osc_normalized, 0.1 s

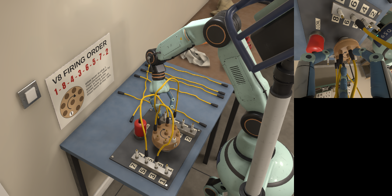R 385 34 991, -32 33 -89, -91 14 38, 60, tips 0 -36 146, 31 18 146, -35 23 146. Base. Camera -7 830 1904, 37 -63 -69, -86 -52 1

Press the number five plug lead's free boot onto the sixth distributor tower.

[0.141, -0.037, 0.003, 0.037, -0.018, -0.116, 0.19, 0.000, 0.000, 0.000, 0.000, 0.000, 0.000, 0.003, -0.008, 0.000, 0.000, 0.000, 0.000]
